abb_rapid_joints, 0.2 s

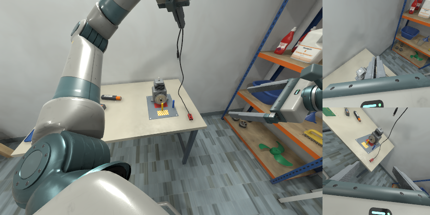R joints 69 25 -41 122 -109 87 -10, 580 20 375, 37 67 -64, 91 -13 39, 128. L joints 116 54 -74 95 72 -93 -131, 708 408 589, 74 11 -66, 19 -98 5, 5. Torso joints 713. Camera 121 55 645, 57 47 -67, 64 -77 0
T_ROB_R: MoveAbsJ [69.3,24.7,-41.2,122.5,-108.6,87.3,-9.5], vmax, fine, tool0;
T_ROB_R: g_MoveTo 128.0;
T_ROB_L: MoveAbsJ [116.4,53.8,-73.7,94.9,72.2,-93.2,-131.3], vmax, fine, tool0;
T_ROB_L: g_MoveTo 4.8;
Set_torso [712.8];

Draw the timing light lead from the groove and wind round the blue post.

T_ROB_R: MoveAbsJ [69.3,24.6,-41.2,122.6,-108.6,87.3,-9.4], vmax, fine, tool0;
T_ROB_L: MoveAbsJ [119.2,47.9,-73.0,95.0,74.4,-95.5,-128.5], vmax, fine, tool0;
T_ROB_L: g_MoveTo 0.0;
